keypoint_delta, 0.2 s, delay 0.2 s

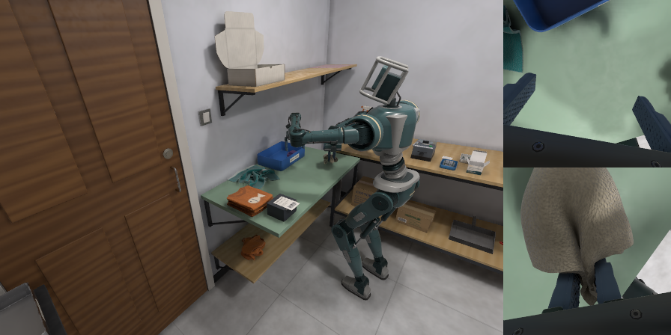R 504 732 1567, -1 100 1, 100 1 -7, 16. L 253 625 1559, 0 100 -1, 98 0 22, 110. Base. Camera 806, -3 43 90, 100 7 0

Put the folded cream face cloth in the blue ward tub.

R518421550507501497492501501 L500500500 B500500500
